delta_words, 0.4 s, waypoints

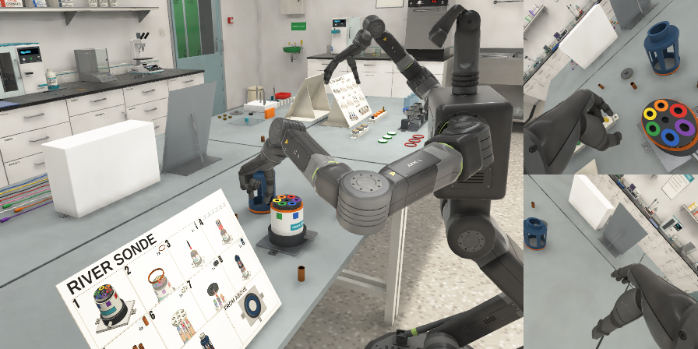R 299 240 1657, 0 100 0, -96 0 28, 96, tips 15 -12 123, 21 106 124, 4 106 125, -13 107 122, -28 104 102. L -23 460 1082, 0 100 1, 80 1 -60, 21, tips 15 -22 125, 15 -72 126, 6 -43 74, -10 -40 66, -21 -39 59. Base. Camera 626, -1 34 94, 100 3 0

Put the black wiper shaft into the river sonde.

R right 0 L left 41 up 4 near 27 ccw 18 close 6t501492498i501507498m500500500r500500500l500500500 B500500500
